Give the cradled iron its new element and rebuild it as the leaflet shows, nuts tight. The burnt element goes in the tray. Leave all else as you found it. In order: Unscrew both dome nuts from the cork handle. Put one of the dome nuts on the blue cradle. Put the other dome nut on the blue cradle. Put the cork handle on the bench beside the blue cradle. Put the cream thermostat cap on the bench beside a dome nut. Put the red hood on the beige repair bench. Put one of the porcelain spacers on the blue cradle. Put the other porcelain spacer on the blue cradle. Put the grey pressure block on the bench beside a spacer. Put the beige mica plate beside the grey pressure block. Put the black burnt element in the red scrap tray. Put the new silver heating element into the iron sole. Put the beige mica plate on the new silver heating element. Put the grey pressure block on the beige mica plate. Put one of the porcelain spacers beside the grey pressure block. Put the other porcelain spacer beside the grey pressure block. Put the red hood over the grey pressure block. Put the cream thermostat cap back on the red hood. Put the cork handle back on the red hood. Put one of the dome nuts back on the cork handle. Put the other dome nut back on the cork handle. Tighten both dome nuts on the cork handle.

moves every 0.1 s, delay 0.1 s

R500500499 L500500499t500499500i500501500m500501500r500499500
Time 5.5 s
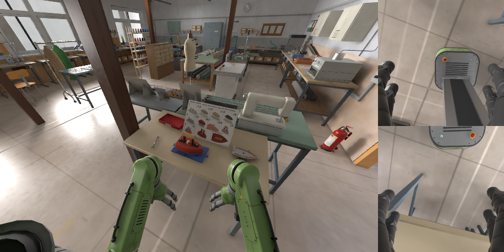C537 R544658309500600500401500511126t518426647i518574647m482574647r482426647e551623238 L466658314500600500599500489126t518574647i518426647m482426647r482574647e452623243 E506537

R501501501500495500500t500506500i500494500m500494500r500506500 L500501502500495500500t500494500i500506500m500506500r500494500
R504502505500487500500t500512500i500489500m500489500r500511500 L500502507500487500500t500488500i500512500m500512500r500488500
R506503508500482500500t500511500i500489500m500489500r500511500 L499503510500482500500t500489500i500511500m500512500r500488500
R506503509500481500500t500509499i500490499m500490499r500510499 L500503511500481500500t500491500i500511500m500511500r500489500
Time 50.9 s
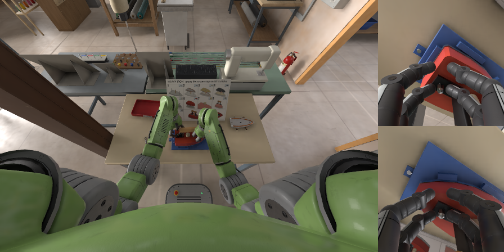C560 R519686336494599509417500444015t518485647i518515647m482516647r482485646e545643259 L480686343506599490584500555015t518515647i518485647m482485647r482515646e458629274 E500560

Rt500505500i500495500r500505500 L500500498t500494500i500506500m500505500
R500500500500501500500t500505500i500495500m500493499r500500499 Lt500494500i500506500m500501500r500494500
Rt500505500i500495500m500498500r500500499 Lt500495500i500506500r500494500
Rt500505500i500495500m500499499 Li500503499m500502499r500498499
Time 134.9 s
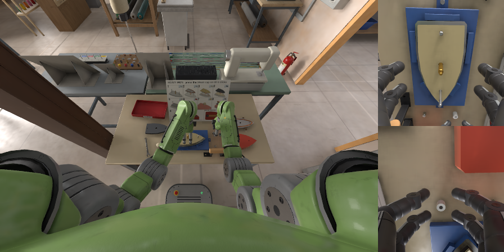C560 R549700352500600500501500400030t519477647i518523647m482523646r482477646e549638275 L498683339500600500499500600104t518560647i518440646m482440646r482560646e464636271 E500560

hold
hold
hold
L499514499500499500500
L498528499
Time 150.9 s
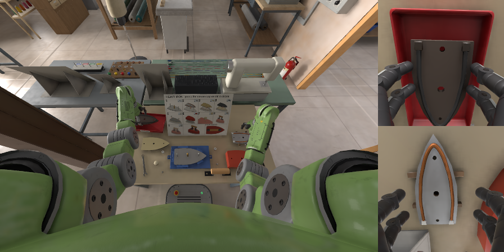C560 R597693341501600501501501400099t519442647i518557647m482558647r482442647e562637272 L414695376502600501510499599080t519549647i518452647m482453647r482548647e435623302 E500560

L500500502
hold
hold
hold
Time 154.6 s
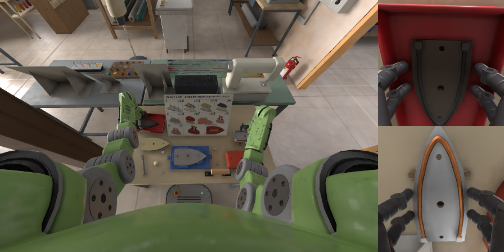C560 R596697342501600500501500400074t519454647i518544647m482547647r482451647e562637271 L413705374502600501510499599093t519555647i518446647m482446647r482554647e434624302 E500560

hold
Rt500518498i500473496m500469495r500534495
R500500499 L500500499
hold
L500500498
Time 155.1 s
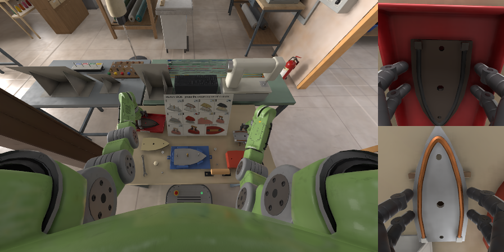C560 R596697342501600500501500400074t519454647i518544647m482547647r482451647e562637271 L413705374502600501510499599093t519555647i518446647m482446647r482554647e434624302 E500560

hold
Rt500517498i500474496m500469496r500533495
R499498499 L500497498
R499491499 L500482498
R500485499t500516499i500475496m500470496r500532496 L500469499
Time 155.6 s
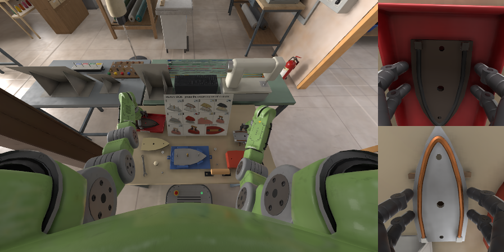C560 R596697342500600500501500400074t519454647i518544647m482547647r482451647e562637271 L413705374502600500510499599093t519555647i518446647m482446647r482554647e434624301 E500560

R500487499 L500475499
L501490498
hold
L500500499
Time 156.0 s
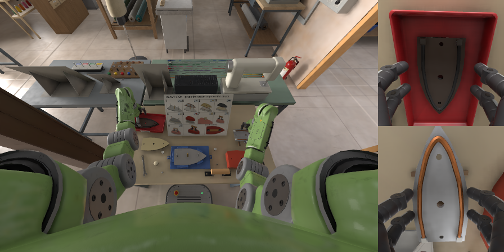C560 R596693342501600500501500400074t519454647i518544647m482547647r482451647e562636272 L413696374502600501510499599093t519555647i518446647m482445647r482554647e434624300 E500560

hold
hold
B496500500
B484500500
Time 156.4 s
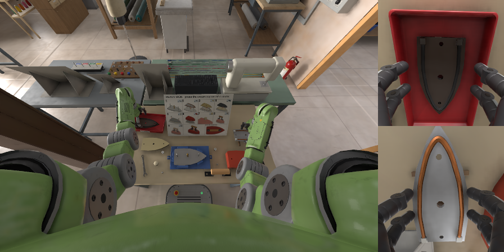C560 R596693342501600500501500400074t519454647i518544647m482547647r482451647e563636272 L413697374502600501510499599093t519555647i518446647m482445647r482554647e434624300 E500560

R500498497 B468500500
B455500500
B448500500
B449500500
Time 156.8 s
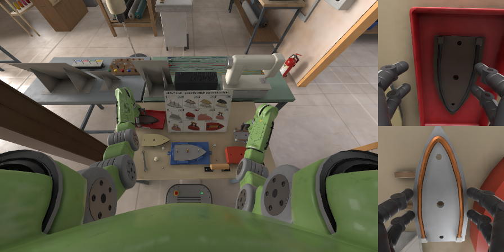C561 R596694339501600499501499400074t519454647i518544647m482547647r482451647e562636267 L413697371502600500510500599093t519555647i518446647m482445647r482554647e434624295 E500560

B456500500
B471500500
B488500500
hold
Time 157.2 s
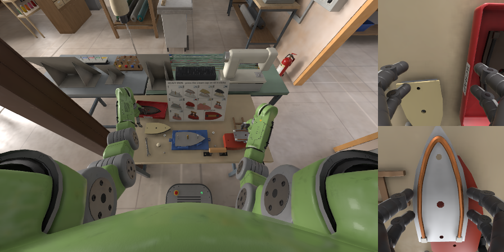C559 R596692344501600501501501400074t519454647i518544647m482547647r482451647e563637277 L413695377502600502510498599093t519555647i518446647m482445647r482554647e434624305 E500560

hold
hold
hold
hold
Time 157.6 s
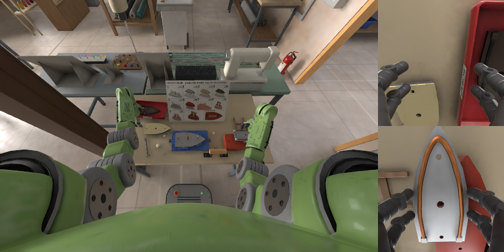C560 R596694341501600499501499400074t519454647i518544647m482547647r482451647e563636269 L413698373502600500510500599093t519555647i518446647m482445647r482554647e434623298 E500560

hold
hold
hold
hold
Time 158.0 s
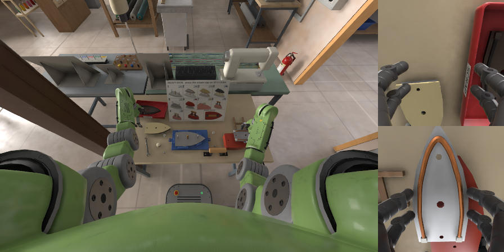C560 R596693342501600501501501400074t519454647i518544647m482547647r482451647e563636273 L413696375502600501510499599093t519555647i518446647m482445647r482554647e434624301 E500560

R478494500 L521498491500497500500t500502500i500498500m500498500r500502500
R456490496 L542495478500495501500t500505500i500494500m500495500r500506500
R446488494 L551496471500494501500t500505500m500495500
R446489494 L549497473499494501500
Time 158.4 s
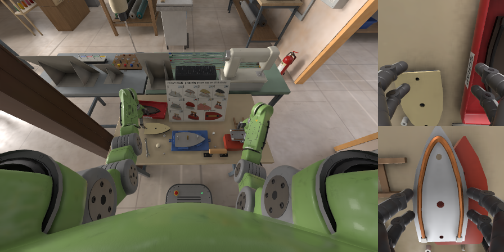C560 R587691341501600500501500400074t519454647i518544647m482547647r482451647e559637268 L422696369501600501506499600097t519557647i518444647m482444647r482556647e439628292 E500560

R447490497 L539507479499495501500
R447492500 L526516488499497500500
R446492501 L512513495
R445491500 L503505499
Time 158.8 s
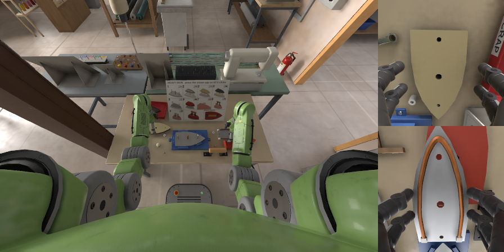C560 R564688342501600501501501400074t519454647i518544647m482547647r482451647e552638266 L438698363500600500499500600104t519560647i518440647m482441647r482560647e446634286 E500560

R446491497 L500500499
R446491496
R446492496
R447495497 L501499498500499500500
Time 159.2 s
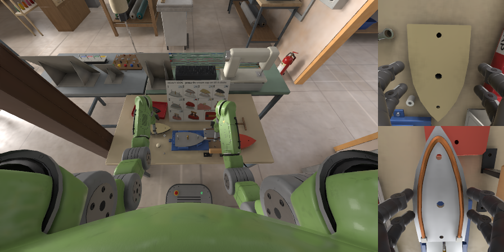C560 R541685340501600500501500400074t519454647i518544647m482547647r482451647e548638264 L439700362500600500499500600104t519560647i518440647m482441647r482560647e447635284 E500560

R447498498
R446498499 L500499500500500500500
R446497499
R448497498 L500499499
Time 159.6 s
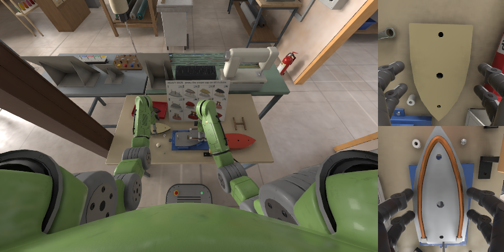C560 R518683340501600500501500400074t519454647i518544647m482547647r482451647e542637268 L439700362500600500498500600104t519560647i518440647m482440647r482560647e447635285 E500560

R458501498
R471506497
R485505498
hold
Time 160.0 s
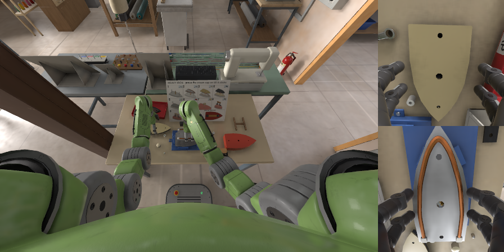C560 R500685339501600500501500400074t519454647i518544647m482547647r482451647e536636272 L439700362500600500499500600104t519560647i518440647m482440647r482560647e448635285 E500560

hold
hold
hold
hold
